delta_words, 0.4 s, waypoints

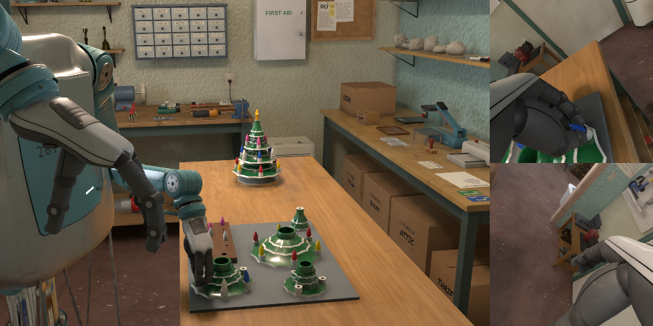R -147 206 487, 0 100 0, 96 0 -28, 96, tips 15 -12 123, 21 106 124, 4 106 125. L -113 575 1061, 0 100 0, -49 0 87, 4, tips 15 -38 124, 24 -57 125, 6 -56 125. Base. Camera 619, 0 28 96, 100 2 0

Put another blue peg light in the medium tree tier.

R right 1 L up 1 open 2t500501500i500499500m500499500 B500499500
